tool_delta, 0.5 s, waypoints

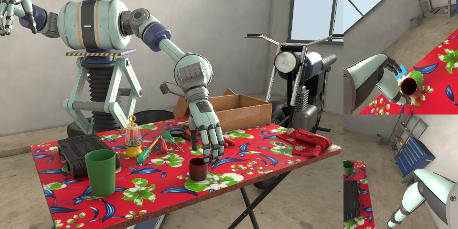R -454 11 959, 0 100 0, -27 0 -96, 96, tips 15 -12 123, 21 106 124, 4 106 125, -13 107 122. L 72 330 758, 0 100 -1, -34 1 94, 69, tips 15 -5 124, 21 -89 125, 4 -89 125, -12 -90 122. Camera 1146, -1 28 96, 100 2 0

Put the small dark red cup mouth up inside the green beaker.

R500500500 L499503526499501499501t500500500i500500500m500500500r500500500
